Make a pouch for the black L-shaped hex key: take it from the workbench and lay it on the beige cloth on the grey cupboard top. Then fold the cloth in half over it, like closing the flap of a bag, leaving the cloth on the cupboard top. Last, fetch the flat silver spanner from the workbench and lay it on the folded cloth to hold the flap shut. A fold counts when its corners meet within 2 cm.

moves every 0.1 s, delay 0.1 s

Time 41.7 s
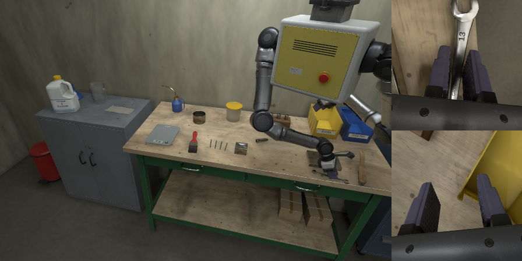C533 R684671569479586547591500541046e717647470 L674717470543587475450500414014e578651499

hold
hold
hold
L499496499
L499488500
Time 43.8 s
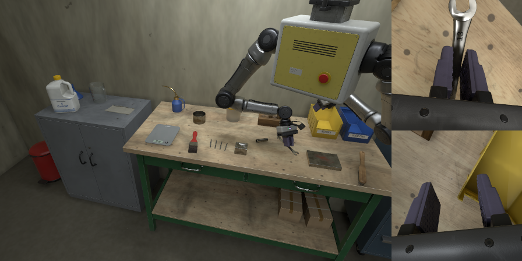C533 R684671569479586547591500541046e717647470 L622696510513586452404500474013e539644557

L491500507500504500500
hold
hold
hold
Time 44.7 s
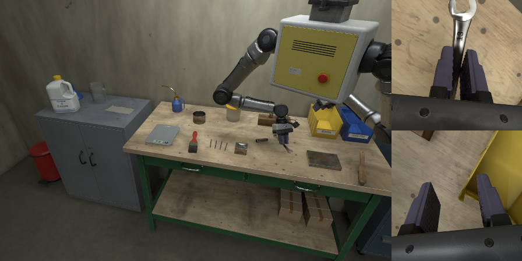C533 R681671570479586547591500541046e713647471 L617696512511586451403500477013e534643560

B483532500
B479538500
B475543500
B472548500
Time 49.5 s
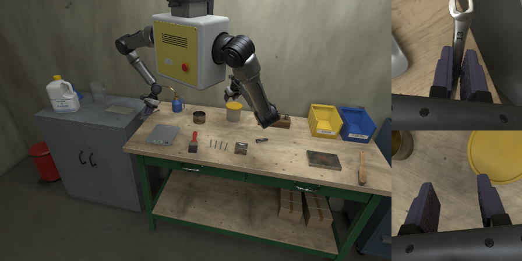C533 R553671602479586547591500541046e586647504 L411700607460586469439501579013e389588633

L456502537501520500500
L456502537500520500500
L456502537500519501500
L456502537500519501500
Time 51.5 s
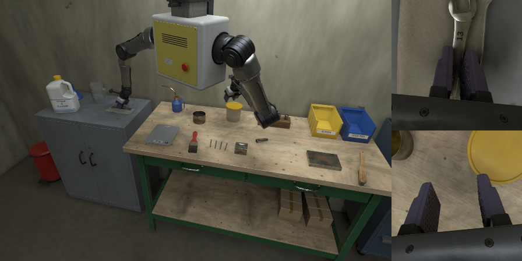C533 R553671602479586547591500541046e586647504 L349715659452586514528500596013e390600628

L500500500500500500510
L500500500500500500509
hold
hold
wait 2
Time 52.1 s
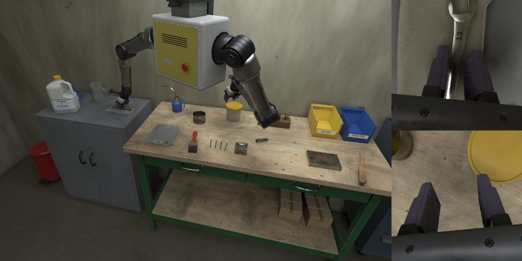C533 R553671602479586547591500541046e586647504 L349715659452586514528500596022e390600628

L500499499
L500494500
L500487500500500500505
L501474500
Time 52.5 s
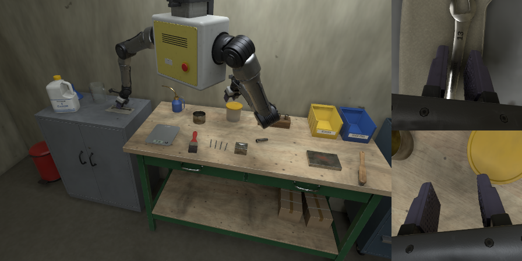C533 R553671602479586547591500541046e586647504 L350713659452586514528500596022e389597629

L502463499500500500514
L506454499
L510450497500500500513
L512449496
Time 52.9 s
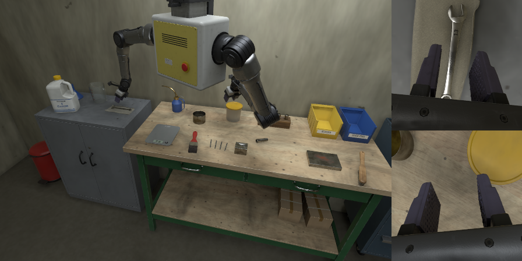C533 R553671602479586547591500541046e586647504 L352695659452586515529500596044e388577635

L513451496500500500506
L511462496
L508474497
L503488498
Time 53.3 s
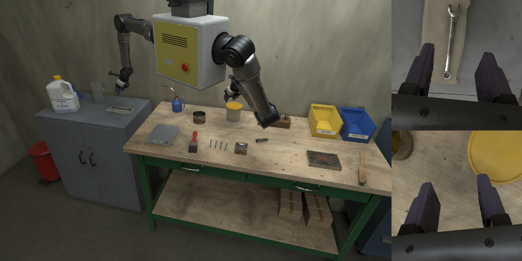C533 R553671602479586547591500541046e586647504 L357679657452586515529500596050e392559639

hold
L500500500
hold
hold
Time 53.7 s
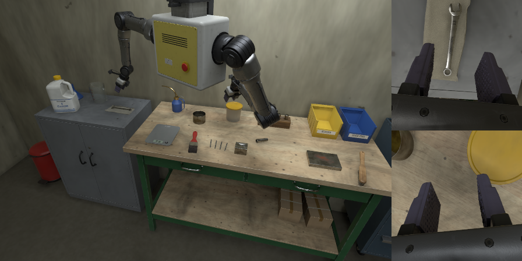C533 R553671602479586547591500541046e586647504 L357678657452586515529500596050e392558639

hold
hold
hold
hold
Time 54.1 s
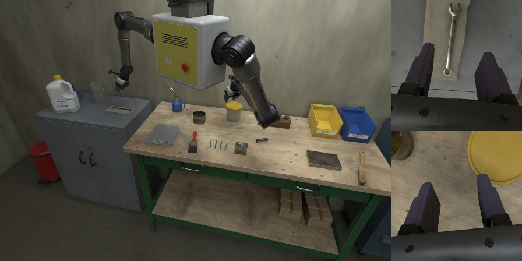C533 R553671602479586547591500541046e586647504 L357678657452586515529500596050e392558639

hold
hold
hold
hold
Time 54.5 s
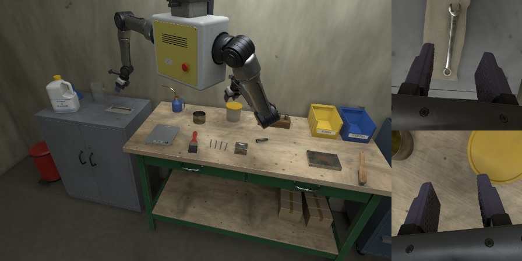C533 R553671602479586547591500541046e586647504 L357678657452586515529500596050e392558639

done
